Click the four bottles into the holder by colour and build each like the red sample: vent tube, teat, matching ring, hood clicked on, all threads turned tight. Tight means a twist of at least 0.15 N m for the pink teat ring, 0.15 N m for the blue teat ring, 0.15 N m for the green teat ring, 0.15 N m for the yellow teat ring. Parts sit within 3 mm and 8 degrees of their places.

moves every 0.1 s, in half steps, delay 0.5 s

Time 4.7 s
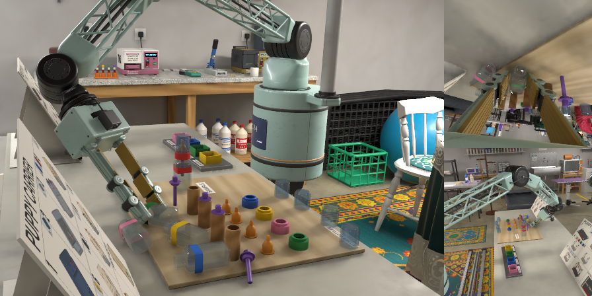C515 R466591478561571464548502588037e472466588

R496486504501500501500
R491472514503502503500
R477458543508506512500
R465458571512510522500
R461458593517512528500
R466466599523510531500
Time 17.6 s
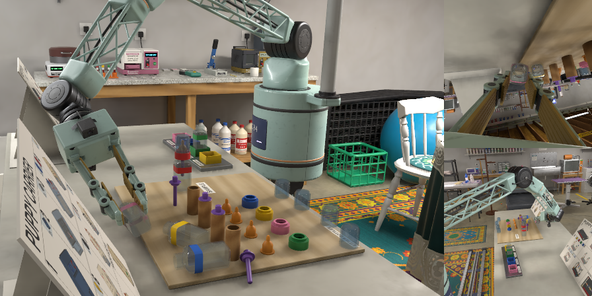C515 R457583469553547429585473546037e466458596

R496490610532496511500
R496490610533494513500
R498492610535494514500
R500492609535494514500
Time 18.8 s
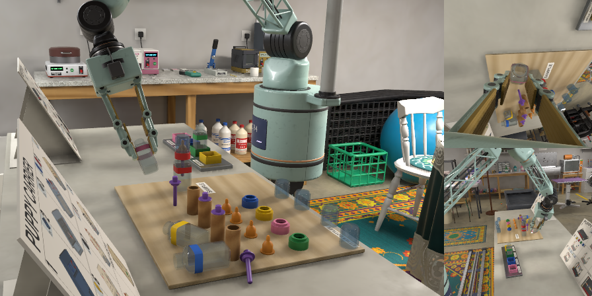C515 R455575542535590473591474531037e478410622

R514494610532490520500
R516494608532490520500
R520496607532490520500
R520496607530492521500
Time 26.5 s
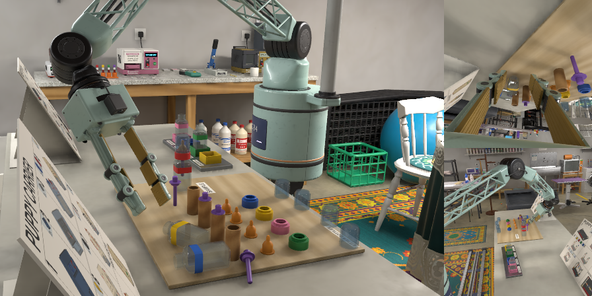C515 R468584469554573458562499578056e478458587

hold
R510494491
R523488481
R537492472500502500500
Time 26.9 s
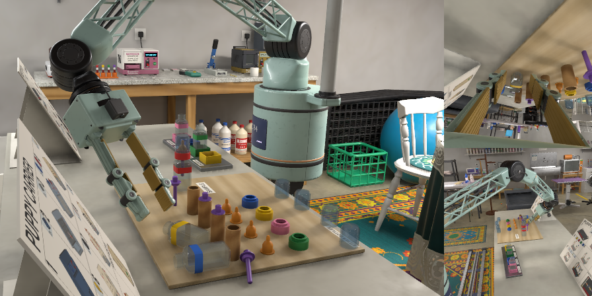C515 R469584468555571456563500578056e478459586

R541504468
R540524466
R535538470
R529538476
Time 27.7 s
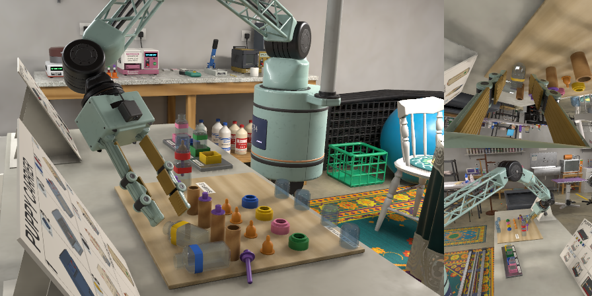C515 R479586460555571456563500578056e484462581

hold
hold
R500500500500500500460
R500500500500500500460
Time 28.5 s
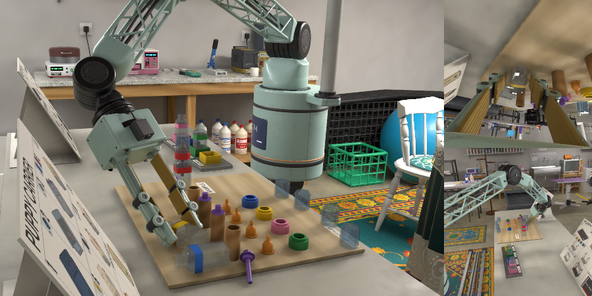C515 R483592456555571455563500577056e486465579

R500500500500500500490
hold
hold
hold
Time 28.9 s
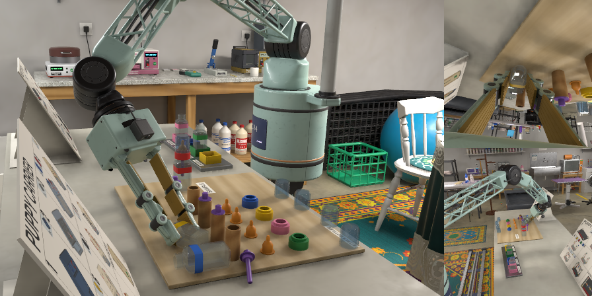C515 R483592456555571455563500577037e486465579

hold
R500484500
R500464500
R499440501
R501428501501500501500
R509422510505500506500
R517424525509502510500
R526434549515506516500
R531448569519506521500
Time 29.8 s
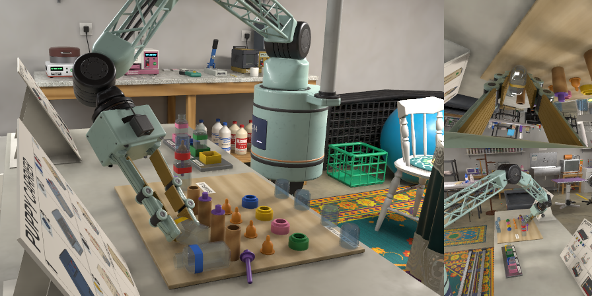C515 R483585456554570454564501577037e487460580

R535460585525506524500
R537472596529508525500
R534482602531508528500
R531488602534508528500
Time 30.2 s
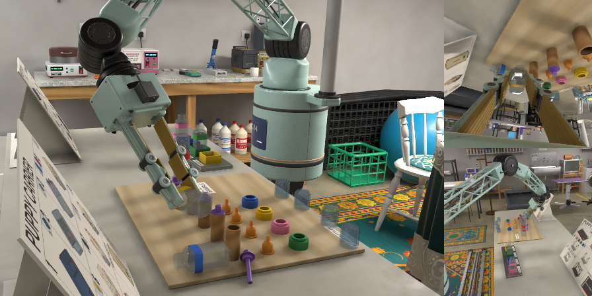C515 R487569461548576456566501575037e494441586

R524496597536508527500
R522500597536508527500
R519502597536510527500
R516504594534510525500
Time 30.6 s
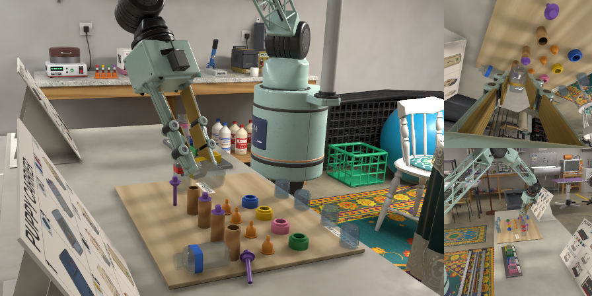C515 R494562481531589466571502570037e508417596

R513508594534510525500
R509510595536510524500
R507508597536510524500
R505510596536510524500
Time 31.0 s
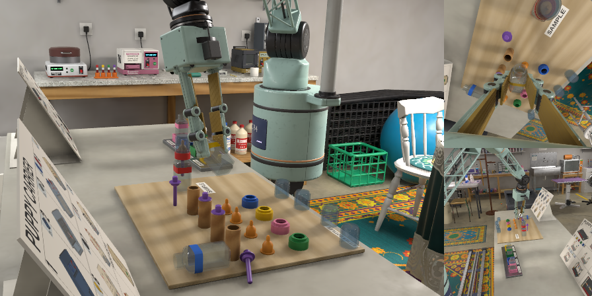C515 R498562500514597482575501566037e521405602

R503512598537510523500
R500514598537510523500
R497514600537512523500
R494514603539512521500
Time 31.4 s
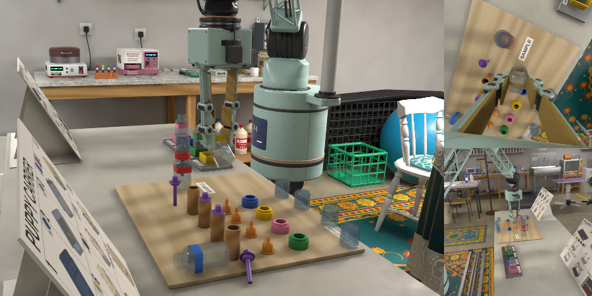C515 R501563520497600503580501560037e530400603

R490514607537510520500
R487514607537510520500
R484514610536510518500
R485512604533510515500
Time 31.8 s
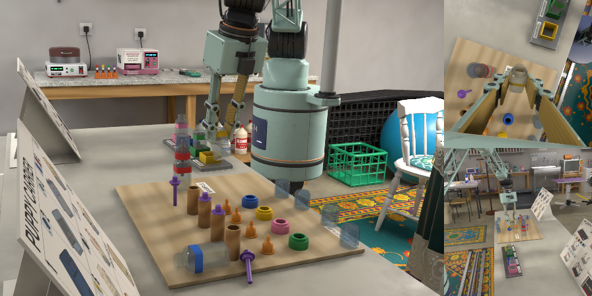C515 R502565541483595526584501554037e536402600

R487508586526508511500
R488504558518506508500
R492502532513504505500
R496502517
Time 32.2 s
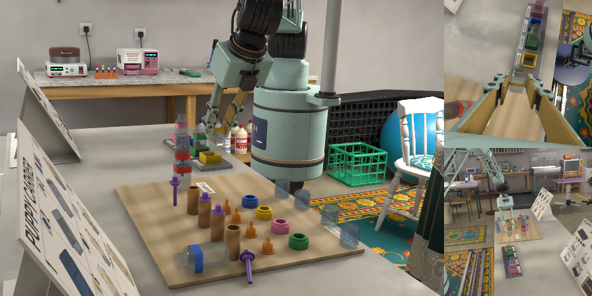C515 R500568564473583549588501547037e538407594

R498502507
R500500503501500501500
hold
R500500500
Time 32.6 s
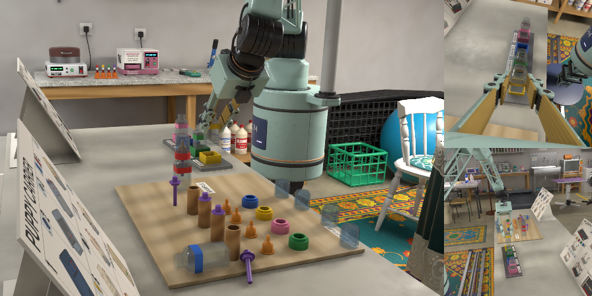C515 R497569580470572562590500543037e536411591

hold
hold
R501514499
R500528497
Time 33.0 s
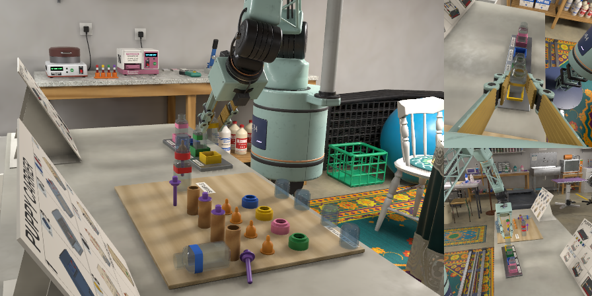C515 R497569581470571564591500542037e536411591

R500544497
R501550499
R501544499
R500530500
R500520503
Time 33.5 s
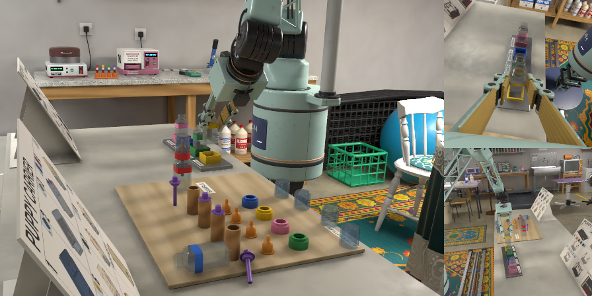C515 R497571581470571564591500542037e536414589

R499516501
R499512501
R497518503499500499500
R498520504
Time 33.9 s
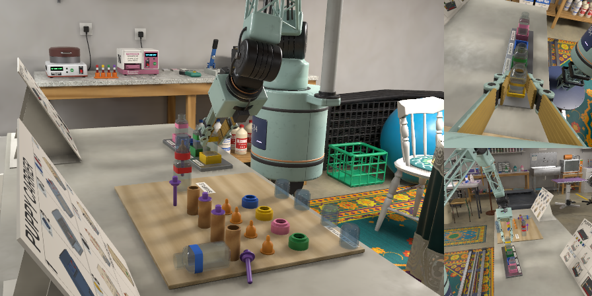C515 R497581581469570565591501542037e535420584

R498520504
R497522503
hold
hold
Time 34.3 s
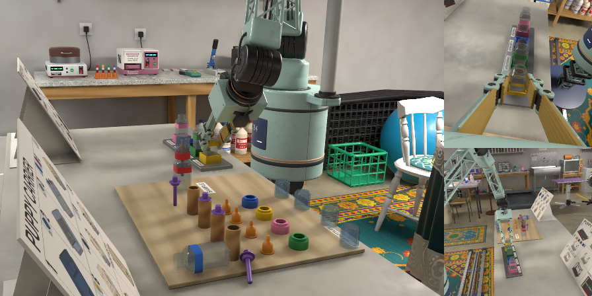C515 R497583581470570565591500542037e535421583

R499512501
R500504500499500499514
R500502500
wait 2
R500496500
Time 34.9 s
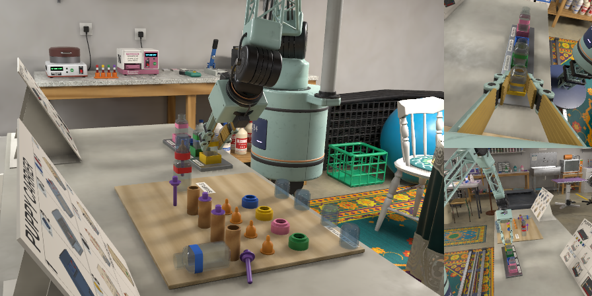C515 R497583581470570564591500542037e535421584

R500484500
R500468500
R500446500
R499432501
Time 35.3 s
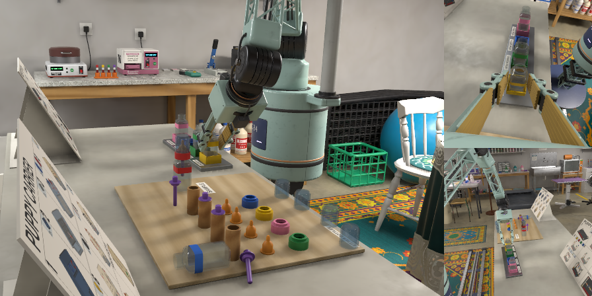C515 R497583581470571564591500542051e535421584

R490426504494500497500
R474428507488500492500
R451438518479502489500
R431452523471502486500
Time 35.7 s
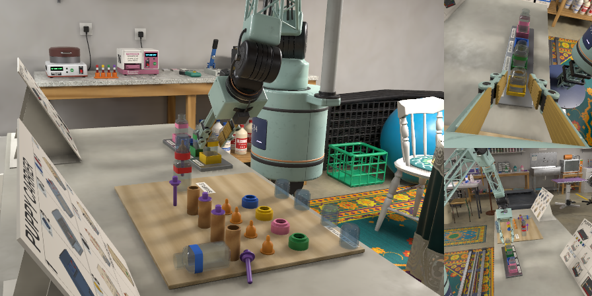C515 R497577581470571564591500542051e535416587

R424466527467502485500
R424474527467500485500
R425482525467500485500
R424486524467500485500
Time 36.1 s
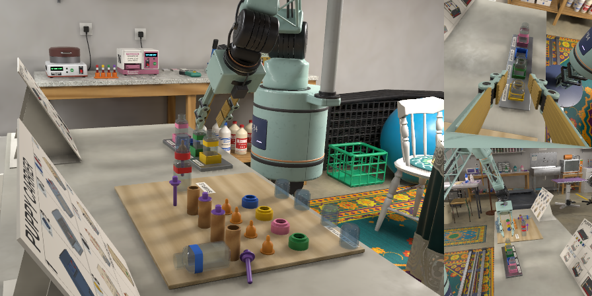C515 R491562583473578557591500542051e532400602

R423490525465500486500
R423492525467500487500
R420492528468500486500
R421492527471500489500
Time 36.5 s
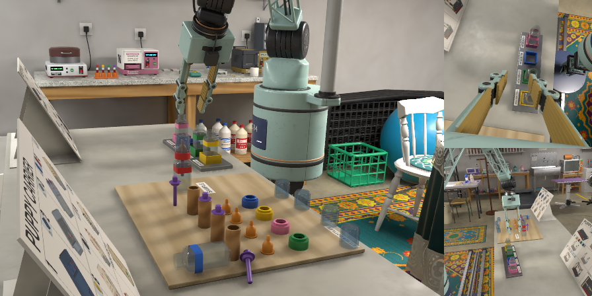C515 R477556587483591539591499542051e521386625

R437492520478500493500
R461492514486500497500
R480496505493500498500
R490500504
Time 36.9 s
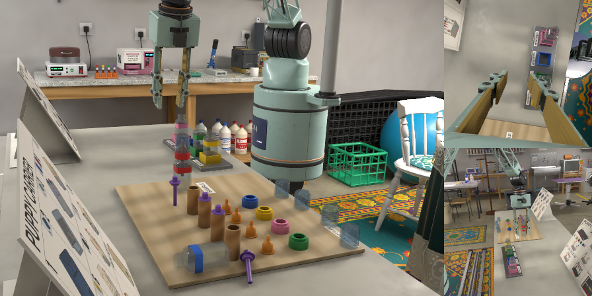C515 R458554594496599513591499542051e509380643

hold
hold
B500500501
B500500509
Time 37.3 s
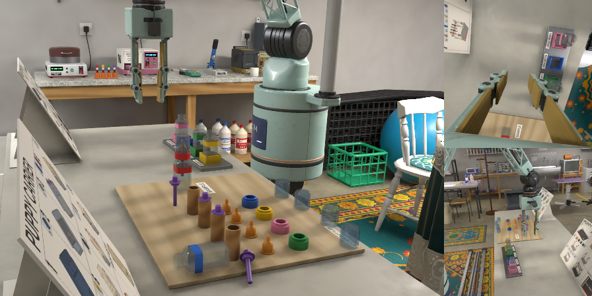C515 R449552597500600501591499542051e502378651

B500500525
B500500542
B500500556
B500500564
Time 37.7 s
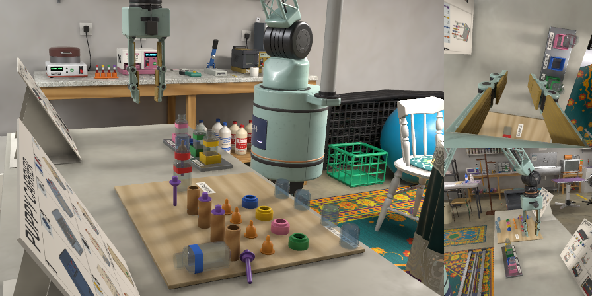C515 R448552597500600500591500542051e502378651

B500500566
B500500563
B500500555
B500500542
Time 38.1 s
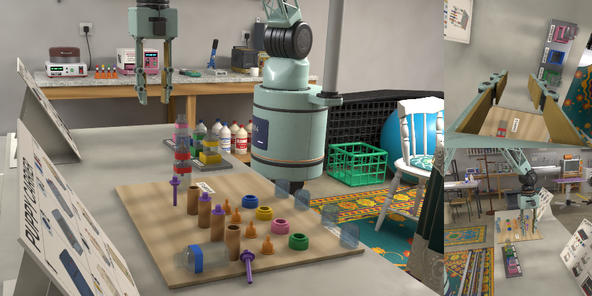C515 R459552587500600500587500550051e510378644

B500500525
hold
hold
hold
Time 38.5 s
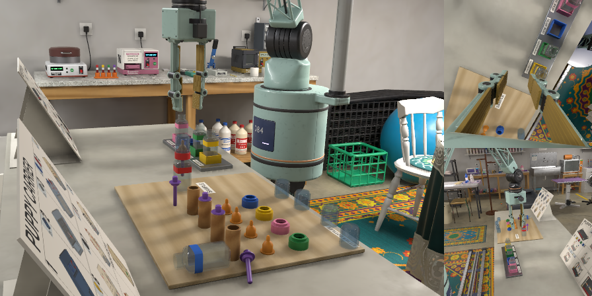C515 R488552566499600501575500567051e524378634

hold
hold
B500501500
B502506500
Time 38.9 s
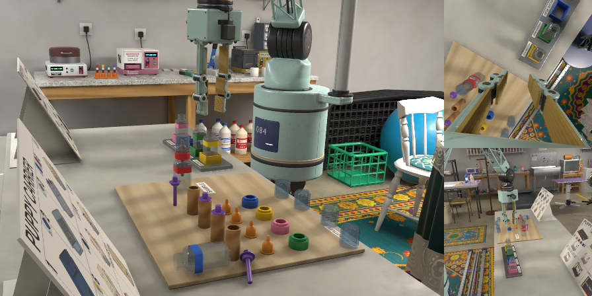C515 R495552563499600501571500570051e528378632

B506515500
B509525500
B512534500
B515541500
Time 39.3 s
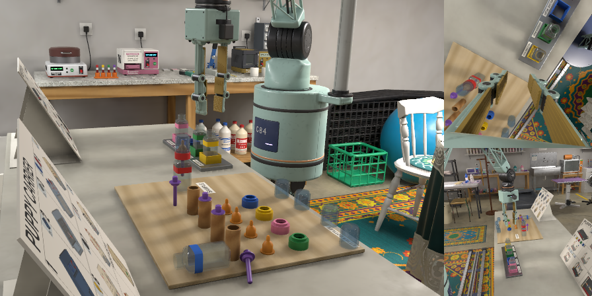C515 R495552563500600501572500570051e528378632

B517548500
B519554500
B521559501
B522563500
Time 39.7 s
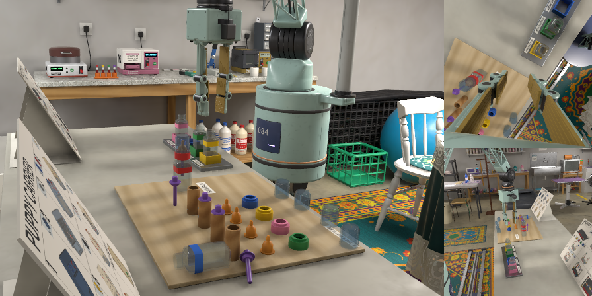C515 R499552554500600500572500570051e531378623

B523565500
B524565500
B524565500
B522564500
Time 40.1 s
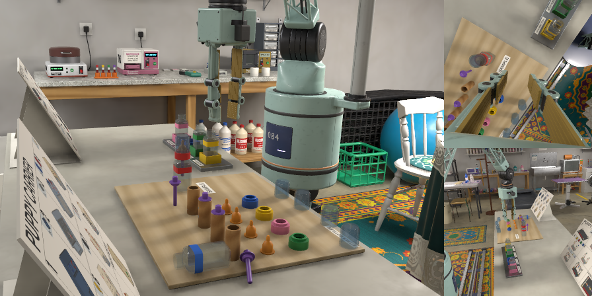C515 R508552531500600500572500570051e541378601

B521562500
B521557501
B519552500
B516546500
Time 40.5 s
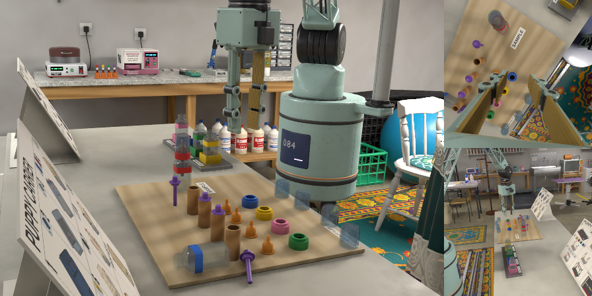C515 R519552504500600501572500570051e552378573

B514539500
B511530500
B508522500
B505513500
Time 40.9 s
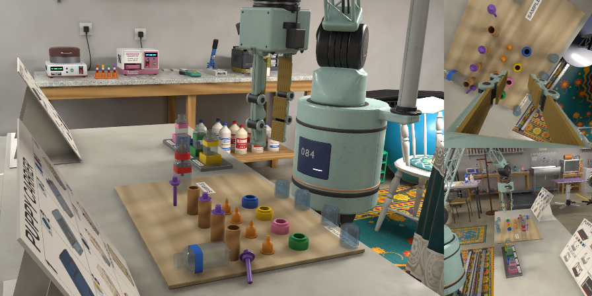C515 R528552482500600501571500570051e562378548

hold
hold
R500500500500500500500 B500500500
E490500
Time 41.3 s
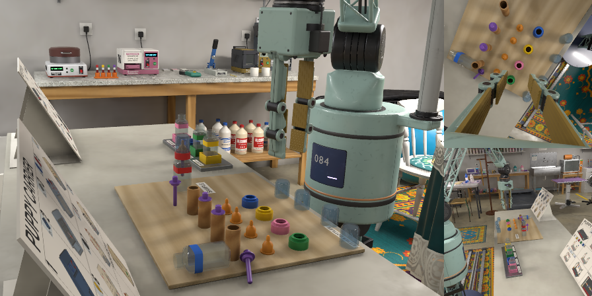C515 R535552465500600501572499570051e568378534

E466499
E433499
E400498
E374498
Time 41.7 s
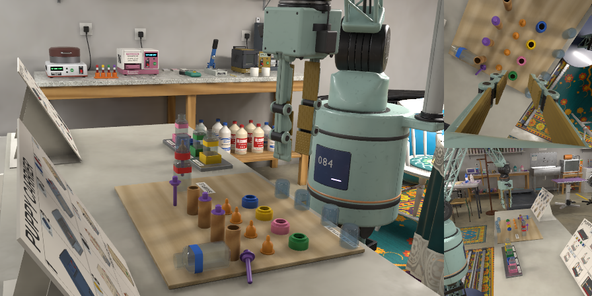C515 R535552464500600501572500570051e568378533

E359498
E356498
E367498
E391498
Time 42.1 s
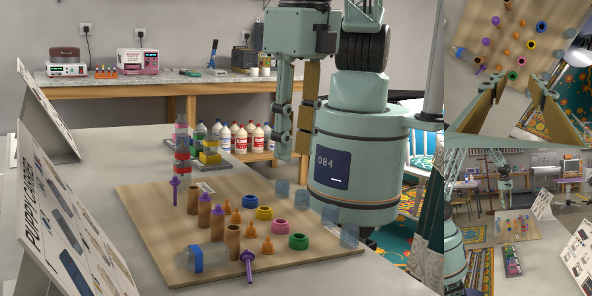C515 R536552464500600501572499570051e568378533

E424499
hold
hold
hold
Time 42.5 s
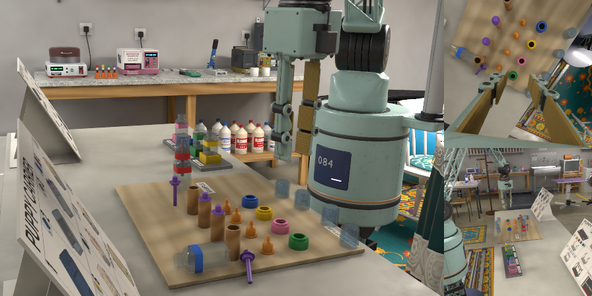C515 R536552464500600501572499570051e568378533

hold
hold
hold
hold
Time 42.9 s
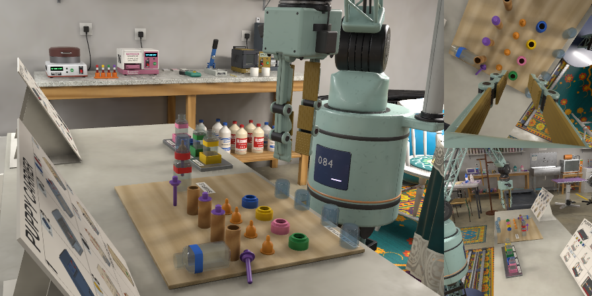C515 R536552464500600501572499570051e568378533

B501503500
B503511500
R500500500 B508522500
B513534500
B516546500
B519554500
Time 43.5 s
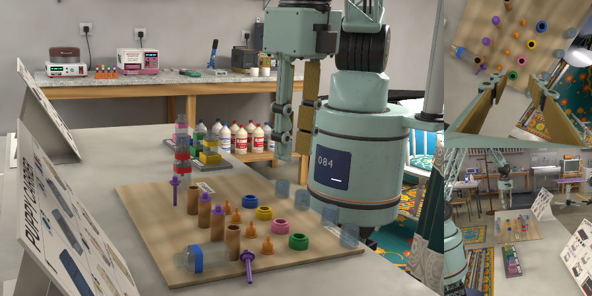C515 R536552464500600501572499570051e569378533

B521558500
B521559499
B521558499
B520555500
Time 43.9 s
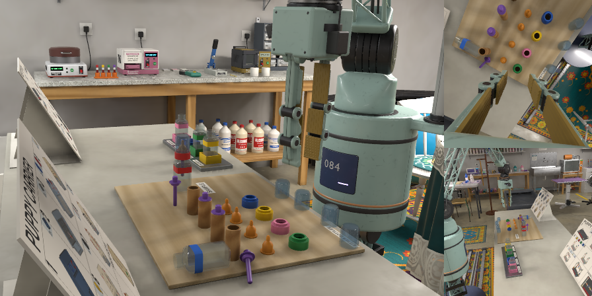C515 R543552448500600500572500570051e574378520

B517548500
B513538500
B509526500
B505514500
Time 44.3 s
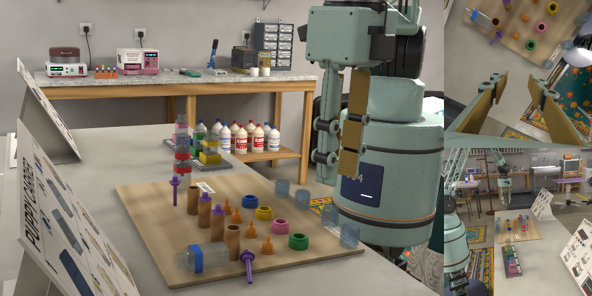C515 R551552426500600501572500570051e584378495

hold
hold
hold
hold
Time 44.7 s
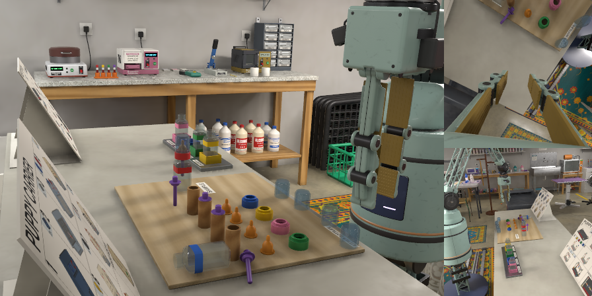C515 R559552408499600502572499570051e591379478

hold
hold
R484506503498496498505
R465512507496488498500
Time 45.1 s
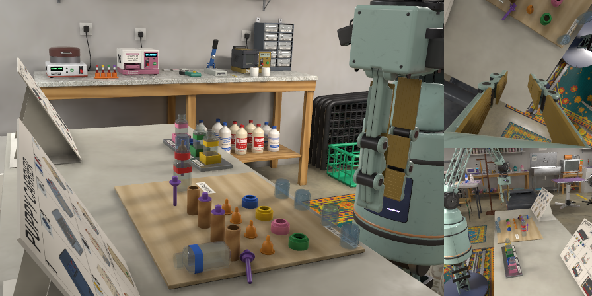C515 R559552408500600501572499570051e591378477

R437520513494478494500
R419526516493470491500
R408530517493468489500
R414530519493466487500
R418526518493464489500
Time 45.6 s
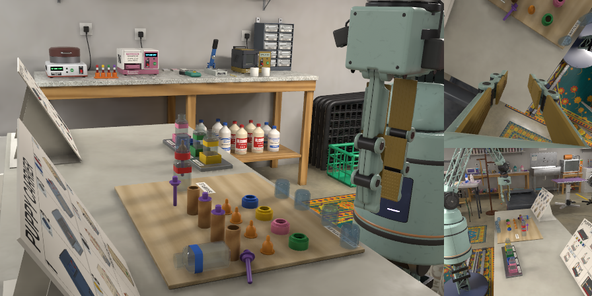C515 R555554409501600500569500573055e589379477

R420526518493464489500
R425524516493464489500
R423526516495464490500
R427526516497466488500
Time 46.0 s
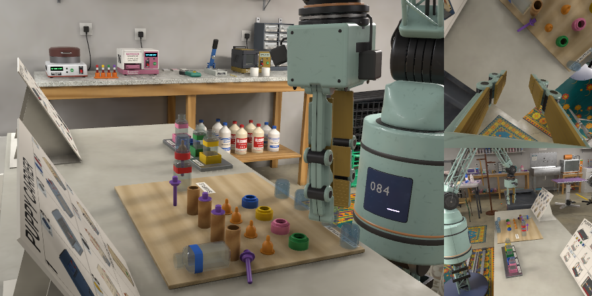C515 R535560413511599496547498589056e573385477

R425526516499466488500
R423526516499464488500
R423526516499464488500
R421528516499466488500
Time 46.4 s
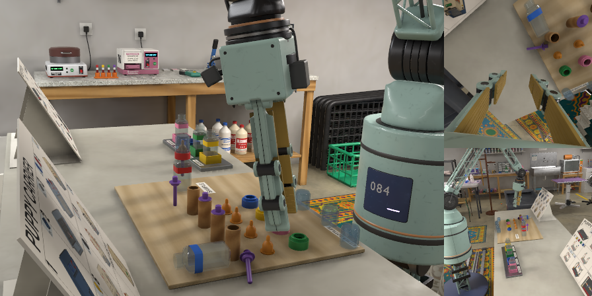C515 R520565416521598496524499597056e556393477

R418530518501466488500
R414530517503466490500
R414530517503468490500
R433524515502476494500
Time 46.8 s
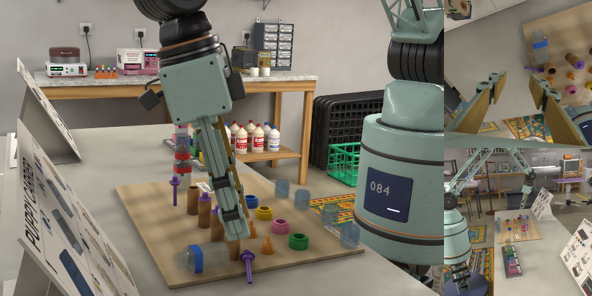C515 R501571420533594503494499600056e539407475

R455518511502486498500
R478508504502492500500
R490504501502496502500
R496502500
